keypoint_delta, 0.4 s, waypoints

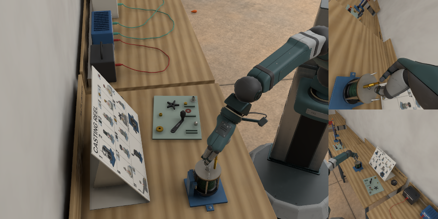R 139 803 686, -24 97 7, -55 -8 -83, 7, tips 16 31 125, 16 63 126, 6 44 72. Base. Camera 969, 0 66 75, 100 0 0

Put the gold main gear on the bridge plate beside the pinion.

R492458558467495481461483476t500501500i500500500m500500502 B500500500
